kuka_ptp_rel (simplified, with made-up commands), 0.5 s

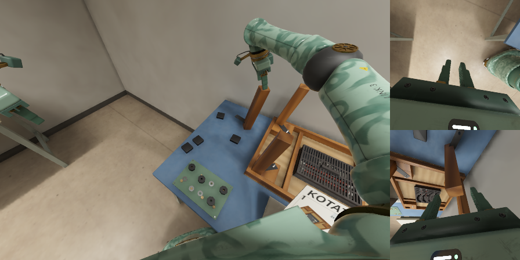R joints 103 32 -99 38 116 -124 -25, 613 -470 319, -14 -42 -90, 95 -31 0, 71. L joints 102 59 -81 91 120 -113 24, 556 382 358, 21 5 -98, -67 -72 -18, 21. Torso joints 308. Base. Head -15 50. Camera 153 -20 639, 62 -17 -77, -26 -97 0

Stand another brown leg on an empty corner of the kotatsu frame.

R: PTP_REL {A1 -3.88, A2 2.05, A3 0.56, A4 0.69, A5 -4.55, A6 6.13, A7 -3.70}
